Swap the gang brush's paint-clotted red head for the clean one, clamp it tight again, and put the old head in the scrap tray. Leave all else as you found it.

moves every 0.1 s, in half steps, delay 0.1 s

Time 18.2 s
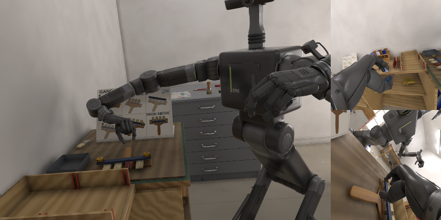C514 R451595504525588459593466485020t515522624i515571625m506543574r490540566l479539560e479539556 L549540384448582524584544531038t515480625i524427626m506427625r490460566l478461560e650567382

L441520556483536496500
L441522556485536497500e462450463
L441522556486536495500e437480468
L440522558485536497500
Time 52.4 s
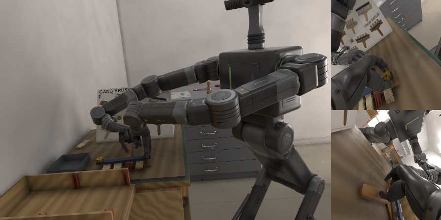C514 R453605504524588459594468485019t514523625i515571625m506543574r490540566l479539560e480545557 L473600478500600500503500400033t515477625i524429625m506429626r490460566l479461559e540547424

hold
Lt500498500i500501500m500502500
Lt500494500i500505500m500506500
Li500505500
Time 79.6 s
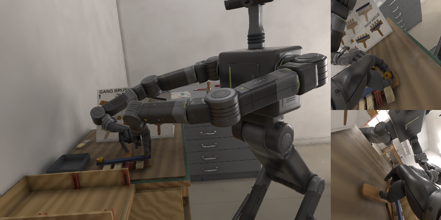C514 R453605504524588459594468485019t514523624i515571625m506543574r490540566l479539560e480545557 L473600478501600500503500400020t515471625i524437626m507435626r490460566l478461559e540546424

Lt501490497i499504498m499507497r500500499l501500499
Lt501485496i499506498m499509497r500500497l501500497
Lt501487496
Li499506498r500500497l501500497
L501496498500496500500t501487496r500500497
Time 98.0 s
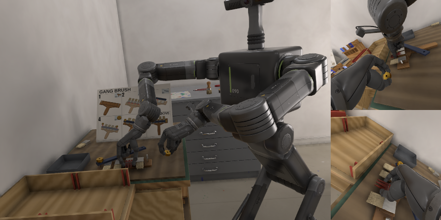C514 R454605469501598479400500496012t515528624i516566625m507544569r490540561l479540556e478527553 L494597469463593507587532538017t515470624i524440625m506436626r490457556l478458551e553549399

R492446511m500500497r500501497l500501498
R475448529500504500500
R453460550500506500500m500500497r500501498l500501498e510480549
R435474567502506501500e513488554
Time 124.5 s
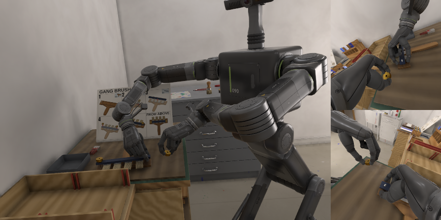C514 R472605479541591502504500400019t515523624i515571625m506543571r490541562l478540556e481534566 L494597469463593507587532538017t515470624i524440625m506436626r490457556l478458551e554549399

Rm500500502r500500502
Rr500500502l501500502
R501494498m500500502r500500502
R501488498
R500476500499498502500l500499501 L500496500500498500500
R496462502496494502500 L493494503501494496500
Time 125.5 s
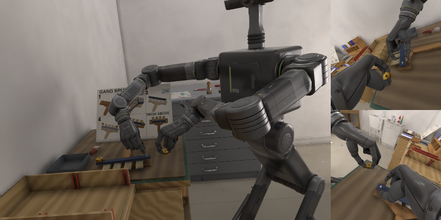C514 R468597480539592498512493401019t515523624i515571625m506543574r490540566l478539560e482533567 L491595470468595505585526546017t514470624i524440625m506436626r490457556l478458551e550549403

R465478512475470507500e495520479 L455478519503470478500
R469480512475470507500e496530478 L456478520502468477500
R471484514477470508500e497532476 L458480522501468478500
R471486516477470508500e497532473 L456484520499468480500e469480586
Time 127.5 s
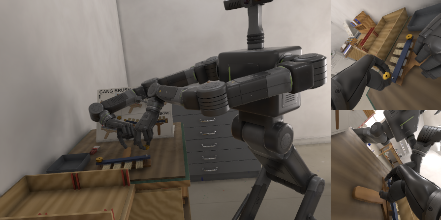C514 R452601504524589460593467483019t515523624i515571625m506543574r490540566l478539560e481548558 L472593479500600499559500581017t514470624i524440625m506436626r490457556l478458551e536542438

R503522500
R504514498502500501500 Lt502482494i498506498m500510496
R506510499
Rt501497501
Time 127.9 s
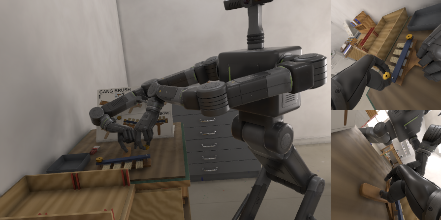C514 R452605504524588460593467484018t514525624i515571625m506543574r490540566l478539560e481549556 L472593479500600499559500581017t515470624i524440625m506436626r490457556l478458551e536542438

hold
Rt503496501
Rt503495501
hold
Rt503494502 L501504498
Rt504493502 L500510500
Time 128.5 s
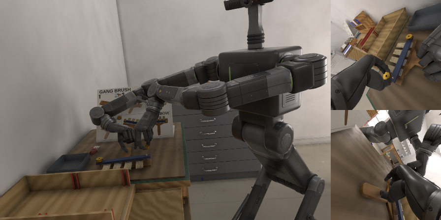C514 R452605504523589460593468484017t514525623i515571625m506543574r490540566l478539560e481549556 L472593479500600499559500581017t515470624i523439625m506436626r490457556l478458551e536542438

L500518500
Rt504492501 L500522500
L501522498
Rt504492501 L501516498
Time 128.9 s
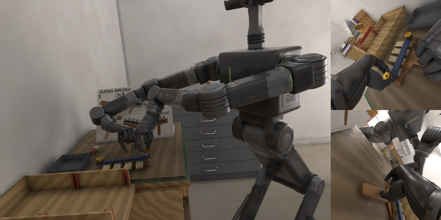C514 R452605504523589460593468484017t514525624i515571625m506543574r490540566l478539560e481549556 L471596479500600499559500581017t515470624i523439625m506436626r490457556l478458551e537544438

Rt504491502 L503510500
L503506500
Rt505491502
Rt505491501 Lt500483495
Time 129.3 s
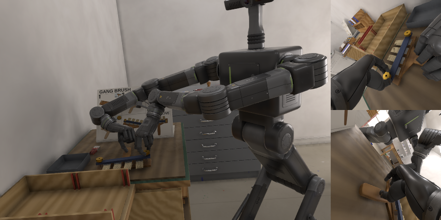C514 R452605504523589460594468484018t514524624i515571625m506543574r490540566l478539560e481549556 L471599479500600499559501581017t515469624i523439625m506436626r490457556l478458551e537545439

Rt505490501
hold
hold
L499504502
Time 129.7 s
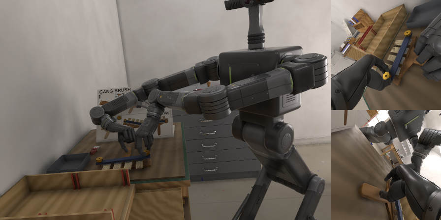C514 R452605504523588460594468484018t515524624i515571625m506543574r490540566l478539560e481549556 L471599479500600499559501581017t514469624i523439625m506436626r490457556l478458551e537545439

R503510500501500498500t505490501 L497504500
Rt505489501 L497502498
L501502496
L503504495
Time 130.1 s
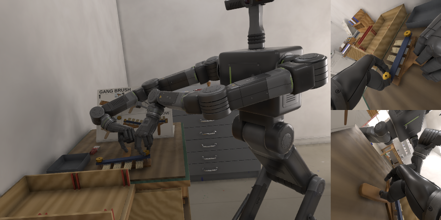C514 R452605504523588459594468485019t515523624i515571625m506543574r490540566l478539560e481549556 L471599479500600499559501581017t514470624i523440625m506436626r490457556l478458551e537545439

L506504495
L507502497
Rt505488501 L507504500
L505504503
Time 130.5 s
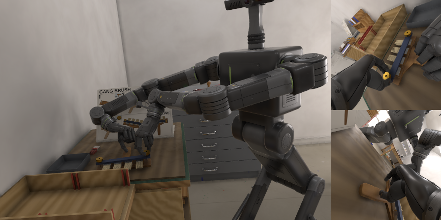C514 R452605504523588459594468485018t515524624i515571625m506543574r490540566l478539560e481549556 L471599479500600499559501581017t514470624i523440625m506436626r490457556l478458551e537545438

L504502505
Rt505487502 L501502506
L498504503t502483495
L496504502
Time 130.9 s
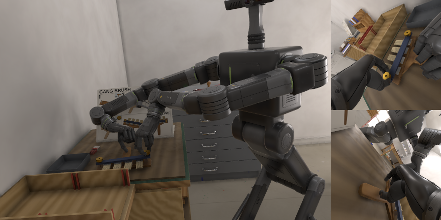C514 R452605504523588460594468485019t515523624i515571625m506543574r490540566l478539560e481549556 L472599480500600499559501581017t514469624i523439625m506435626r490457556l478458551e537545439

L497504498
Rt505487501 L500504497
L502504497
hold
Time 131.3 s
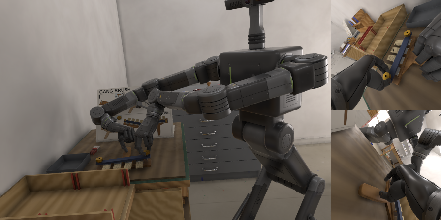C514 R452605504523588459594468485019t515523624i515571625m506543574r490540566l478539560e481549556 L471599480500600499559501581017t514469624i523440625m506436625r490457556l478458551e537545439

hold
L498504499
L496504499
Rt505486501 L495502497
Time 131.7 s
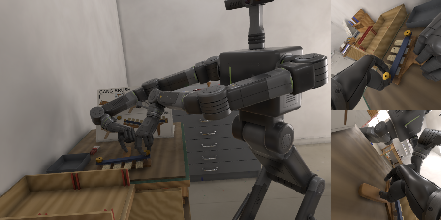C514 R452605504523588459594468485019t515523624i515571625m506543574r490540566l478539560e481549556 L471599479500600499559501581017t514470624i523440625m506436625r490457556l478458551e537545439

L499502492t503482494
L503504492
L507504493
L510502497
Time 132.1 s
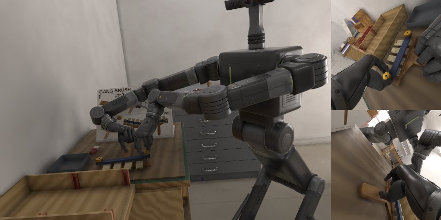C514 R452605504523588459594468485019t515523624i515571625m506543574r490540566l478539560e481549556 L471599479500600499559501581017t515469624i523439625m506436625r490457556l478458551e537545439

L509502501
L505504506
L501504508
L497502508
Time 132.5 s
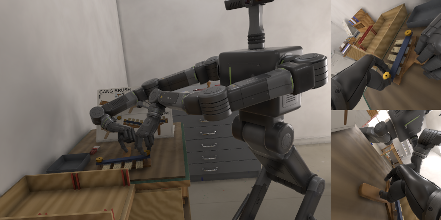C514 R452605504523588459594468485019t515523624i515571625m506543574r490540566l478539560e481549556 L472599479500600499559501581017t516469624i523439625m506436626r490457556l478458551e537546438

L494502505
L493504503
Rt505486501 L495504497
L499500494t501484495
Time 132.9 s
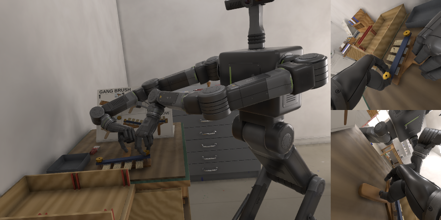C514 R452605504523588459594468485019t515523624i515571625m506543574r490540566l478539560e481549556 L471599480500600499559501581017t515469624i523439625m506435626r490457556l478458551e537546440

L505498493
hold
hold
hold
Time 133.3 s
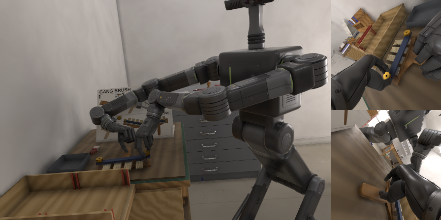C514 R452605504523588459594468485019t515523624i515571625m506543574r490540566l478539560e481549556 L471599480500600499559500581017t515469624i523439625m506436626r490457556l478458551e537546439

L502502497
L502506497
hold
L502502497500506500500t499483495e498492496
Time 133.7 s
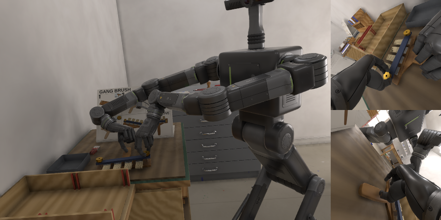C514 R452605504523588459594468485019t515523624i515571625m506543574r490540566l478539560e481549556 L471600480500600500559500581017t516469624i523439625m506436626r490457556l478458551e537546439

L504502498500540500500
L506502499501578498500e516510423
L506502499501598498500
L507502497500604500500
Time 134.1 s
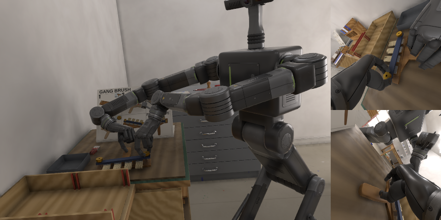C514 R452605504523588459594468485019t515523624i515571625m506543574r490540566l478539560e481549556 L471600480500600500578500562017t516469624i523439625m506436625r490457556l478458551e538546431

L508500499500606500500
L508502499500604500500t497483495m500509497
L508502496500600500500e524488441
L508500496501594498500
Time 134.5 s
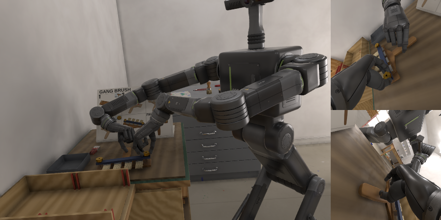C514 R452605504523588459594468485019t515523624i515571625m506543574r490540566l478539560e481549556 L472600480500600499600500494017t516469624i523438625m507435625r490457556l478458551e543546414

L506502495501588498500t499485495i499508497m499512496
L505502493503582500500
L505500493502578501500
Rt505485501 L505500493500578500500
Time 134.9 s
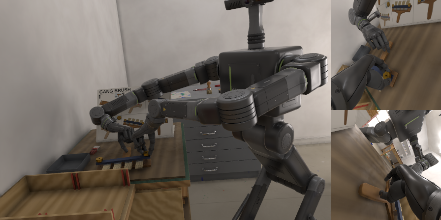C514 R452605504523588459594468485019t515523624i515571625m506543574r490540566l478539560e481549556 L473600480500600499577500437017t514468624i524438625m506434626r490457556l478458551e546545409

L505502493500580500500e486514534
L503502495501584498500e477510553
L503500492501590498500
L502500494501584498500
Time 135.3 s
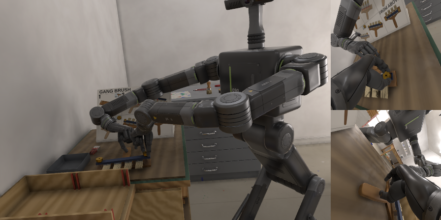C514 R452605504523588459594468485019t515523624i515571625m506543574r490540566l478539560e481549556 L473600479499600500532500405017t514468624i524438625m506434626r490457556l478458551e544547415

L503500495500550500500
L505500496500520500500
hold
Rt505485502 Lt502484495i499507498
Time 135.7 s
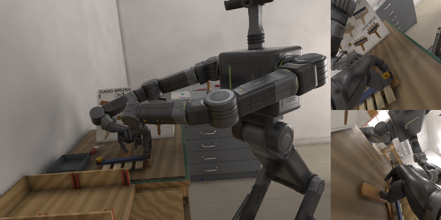C514 R452605504524588459594468485019t515523624i515571625m506543574r490540566l478539560e481549556 L473600479499600501494501400017t513469624i523439625m506435626r490457556l478458551e540547426

Lt503486496i499506499m500511496
L500500500498498499500t501494498i500503499m500505498
L496500502498494499500t500501500i500500499m499500500
L496500502498470499500i500499500m500499500
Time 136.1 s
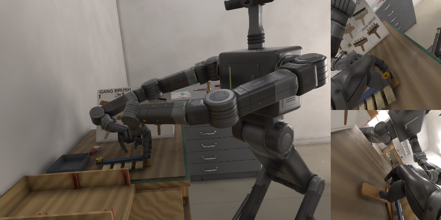C514 R452605504523588459594468485019t515523624i515571625m506543574r490540566l478539560e481549556 L473600479499600501494501400017t513469624i524439625m506435626r490457556l478458551e539547427

L497500500500436500500t500501500i500498500m500498500e523500430
L498500499500418500500t499501500i500497500m500497500
L501498498502418501500t500503500i499496500m500496500e524472429
L500498500502420501500t501506500i499493500m500495499r500502504l500501504
